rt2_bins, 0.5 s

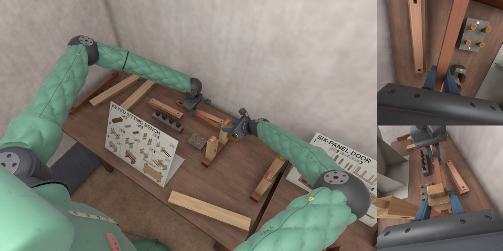R 834 115 184, -10 76 -64, 99 13 0, 40. L 808 331 124, 0 0 -100, -99 -12 0, 20. Base. Camera 234 -222 1193, 38 40 -83, 71 -70 -1

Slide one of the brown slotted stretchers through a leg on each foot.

0 128 128 128 128 128 128 255 136 64 128 128 128 128 255 128 128 128
